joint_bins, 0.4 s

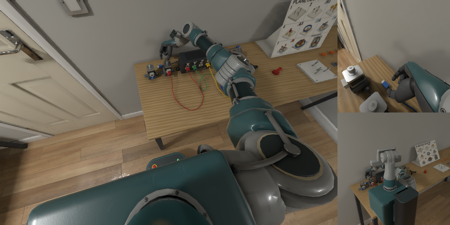R joints 66 31 -61 47 99 -58 -17, 709 -154 55, -19 39 -90, 90 43 -1, 14, tips 16 27 125, 15 67 125, 6 44 74, -10 40 66, -21 39 60. Torso joints 665. Base. Camera 113 -21 564, 40 -11 -91, -27 -96 0

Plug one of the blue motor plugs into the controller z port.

124 121 118 123 132 143 128 37 128 128 128 128 128 128 128 128 128 128 128 128 128 128 128 127 128 128 128
